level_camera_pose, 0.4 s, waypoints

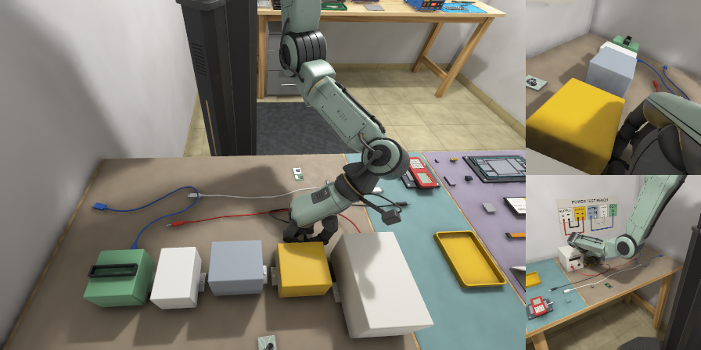R 116 540 242, 0 97 -26, -100 0 2, 0, tips 19 44 128, 25 67 131, 8 54 76, -13 52 67. Base. Camera 564, 2 76 65, 100 -3 0
R529635311500597474400500502000t500500500i500500500m500500500r500500500 B500500500

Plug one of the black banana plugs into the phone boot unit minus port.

R530635308500596474400500501000t506518491i503481488m500500501
